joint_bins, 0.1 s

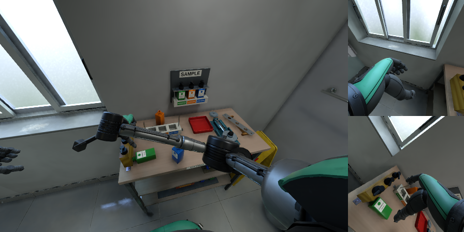R joints 52 6 -64 100 6 -100 46, 475 61 200, 14 -25 -96, 97 22 9, 96, tips 15 -12 123, 23 106 124, 6 106 125, -9 40 66, -21 39 59. L joints 29 120 -52 129 47 -14 110, 417 396 253, 34 -47 -82, -82 -57 -1, 64, tips 15 -7 125, 21 -86 125, 4 -86 126, -13 -87 121, -27 -86 109. Torso joints 334. Base. Camera 102 -24 599, 72 -22 -65, -28 -96 1

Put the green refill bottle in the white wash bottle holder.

131 127 127 125 135 125 138 255 128 128 128 128 128 128 128 128 128 128 128 128 128 128 128 128 128 128 128 128 128 128 169 128 128 128 128 128 128 128 128 128 128 128 128 128 128 128 128 128 128 128
